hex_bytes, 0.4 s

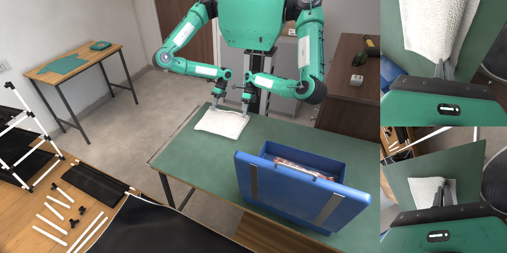R 46 832 1125, -39 83 -39, 39 53 75, 4. L 215 829 1025, -25 85 -47, 42 53 74, 4. Base. Camera 1610, -7 65 76, 99 11 0

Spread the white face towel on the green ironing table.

8057DE8077F27FF7FFD3A7F97DE8057F38007FFDB1800800800
